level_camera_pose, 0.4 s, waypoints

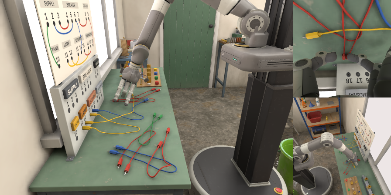R -153 448 1030, -42 91 -4, -2 -5 -100, 25, tips 0 -25 158, 30 123 158, 0 23 160, -30 124 157. Camera 479, -2 41 91, 100 4 0
R462612507458591496498495400025t500500500i500500500m500500500r500500500

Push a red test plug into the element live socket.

R462612507459591496499495400022t500502500i500502498m500499500
